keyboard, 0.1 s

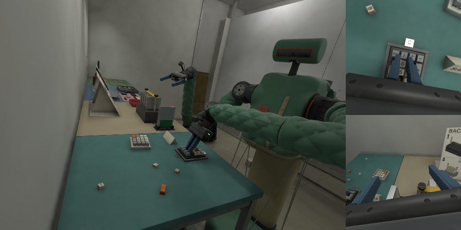R -19 96 1053, -73 35 -59, -66 -12 74, 110. L 130 349 680, -40 90 -19, -42 1 91, 15. Base. Camera 391, 4 28 96, 99 -15 0

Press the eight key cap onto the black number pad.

L> d1 r1 w1 z15
